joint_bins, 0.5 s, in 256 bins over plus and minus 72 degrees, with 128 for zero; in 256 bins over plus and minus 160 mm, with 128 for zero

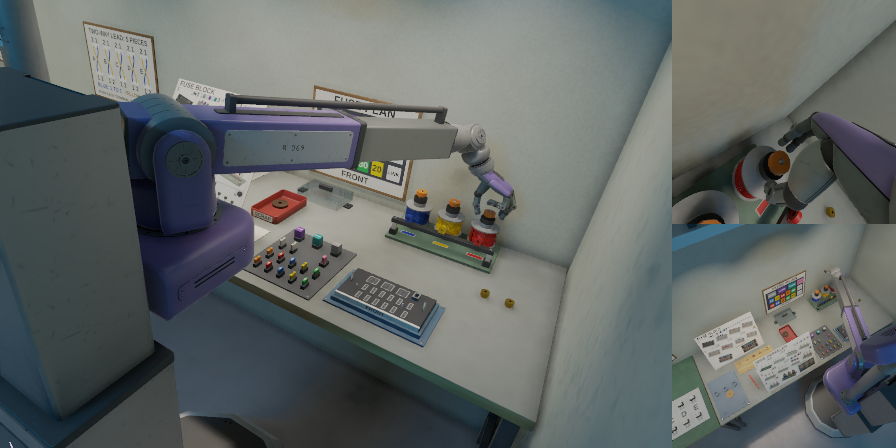R joints 26 84 264 -28 -59 52, 771 -421 130, 0 1 -100, 37 -93 -1, 50, tips 15 15 122, 24 80 123, 6 80 123, -8 32 78, -18 32 70. Torso joints 689. Base. Camera -396 -541 656, 77 40 -49, 50 -86 10

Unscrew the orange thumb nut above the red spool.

128 128 128 128 128 128 111 128 131 128 128 123 128 128 122 128 128 128 128 128 128 128 128 128 128 128
